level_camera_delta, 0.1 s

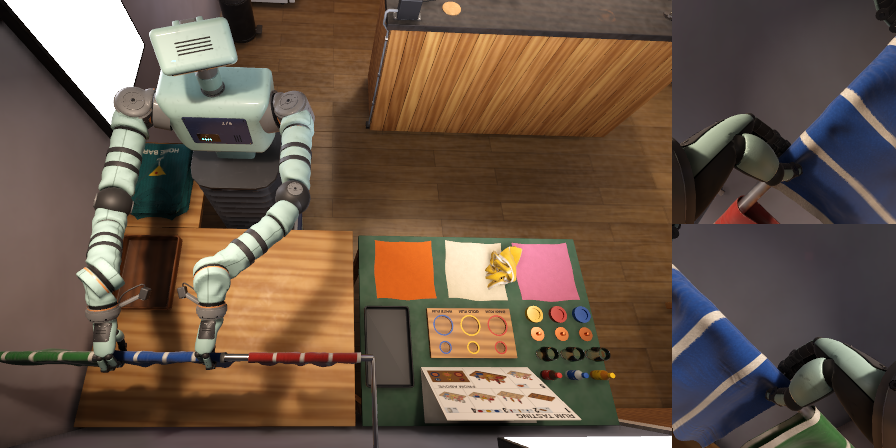R -456 914 21, 0 93 -37, -1 -37 -93, 14, tips 13 23 105, 18 49 104, 4 50 104. L -252 914 20, 0 89 -46, 0 46 89, 10, tips 13 -24 105, 18 -46 106, 3 -47 106. Base. Camera 1495, 4 93 37, 100 -4 0

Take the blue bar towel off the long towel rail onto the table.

R500492504500500500487t502519494i499493497m500498499 L500492505499500500490t502481494i499515494m501508496 B500500500
